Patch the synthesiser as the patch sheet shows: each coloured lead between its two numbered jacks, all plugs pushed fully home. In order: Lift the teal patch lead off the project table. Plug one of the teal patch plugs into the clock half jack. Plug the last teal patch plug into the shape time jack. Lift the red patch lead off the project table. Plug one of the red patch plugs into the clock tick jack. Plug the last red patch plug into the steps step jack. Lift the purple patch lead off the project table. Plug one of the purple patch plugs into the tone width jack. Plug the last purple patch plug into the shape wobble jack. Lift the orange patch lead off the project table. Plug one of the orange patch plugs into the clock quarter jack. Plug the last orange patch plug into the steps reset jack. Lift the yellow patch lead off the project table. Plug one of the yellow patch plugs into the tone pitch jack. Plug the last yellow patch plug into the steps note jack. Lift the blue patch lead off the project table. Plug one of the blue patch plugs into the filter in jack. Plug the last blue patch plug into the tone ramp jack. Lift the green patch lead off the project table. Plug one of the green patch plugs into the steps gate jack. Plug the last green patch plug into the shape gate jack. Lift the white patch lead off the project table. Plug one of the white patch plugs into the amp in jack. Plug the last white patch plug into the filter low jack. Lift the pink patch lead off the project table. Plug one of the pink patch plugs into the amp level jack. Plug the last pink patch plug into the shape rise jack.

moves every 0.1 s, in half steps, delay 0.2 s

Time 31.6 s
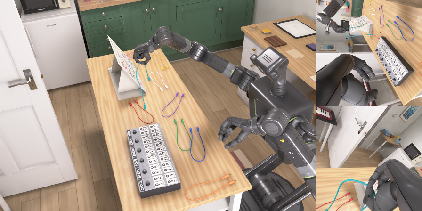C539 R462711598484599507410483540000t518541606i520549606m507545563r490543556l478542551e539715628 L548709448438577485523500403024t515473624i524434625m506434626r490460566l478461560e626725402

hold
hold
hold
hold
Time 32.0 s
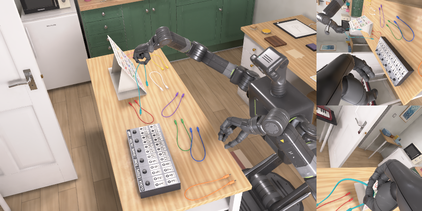C539 R462711598484599507410483540000t518541606i520549606m507545563r490543556l478542551e539715628 L548709448438577485523500403024t515473624i524434625m506434626r490460566l478461560e626725402

hold
hold
hold
hold
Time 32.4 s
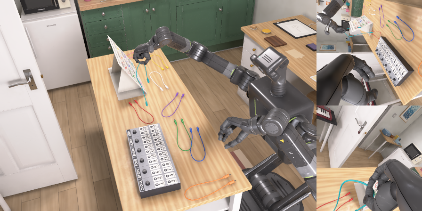C539 R462711598484599507410483540000t518541606i520549606m507545563r490543556l478542551e539715628 L548709448438577485523500403024t515473624i524434625m506434626r490460566l478461560e626725402

hold
hold
hold
hold
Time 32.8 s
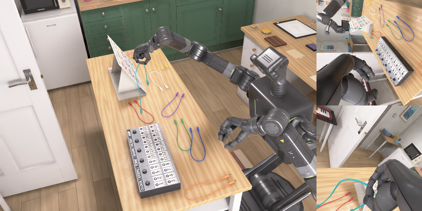C539 R462711598484599507410483540000t518541606i520549606m507545563r490543556l478542551e539715628 L548709448438577485523500403024t515473624i524434625m506434626r490460566l478461560e626725402

hold
hold
hold
hold
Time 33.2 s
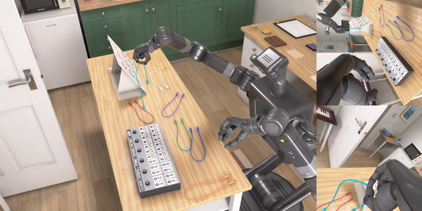C539 R462711598484599507410483540000t518541606i520549606m507545563r490543556l478542551e539715628 L548709448438577485523500403024t515473624i524434625m506434626r490460566l478461560e626725402

hold
hold
hold
hold
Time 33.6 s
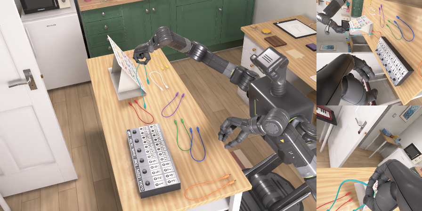C539 R462711598484599507410483540000t518541606i520549606m507545563r490543556l478542551e539715628 L548709448438577485523500403024t515473624i524434625m506434626r490460566l478461560e626725402

hold
hold
hold
hold
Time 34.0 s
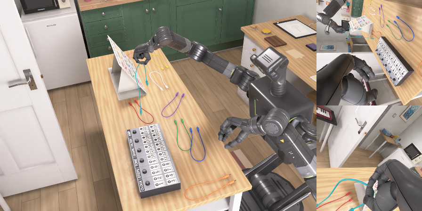C539 R462711598484599507410483540000t518541606i520549606m507545563r490543556l478542551e539715628 L548709448438577485523500403024t515473624i524434625m506434626r490460566l478461560e626725402

hold
hold
hold
hold
